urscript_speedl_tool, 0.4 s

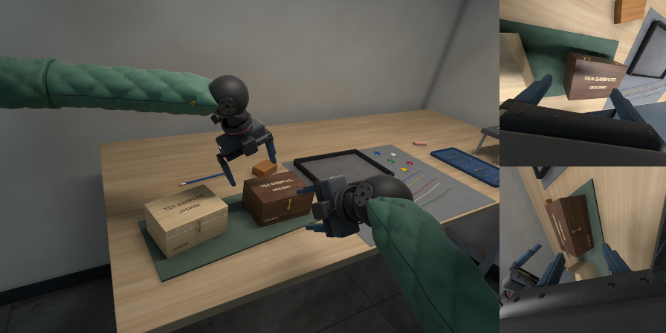R 165 398 519, -34 64 69, 30 77 -57, 70. L 41 379 640, 34 93 17, 83 -38 41, 110. Camera 520, 4 50 86, 100 -9 0

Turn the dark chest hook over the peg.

speedl(in_tool([0.002, 0.005, -0.009, 0.00, 0.00, 0.00]), a=5) # right
rq_move(93) # right
speedl(in_tool([-0.003, 0.000, -0.011, -0.01, 0.00, 0.00]), a=5) # left
rq_move(1) # left
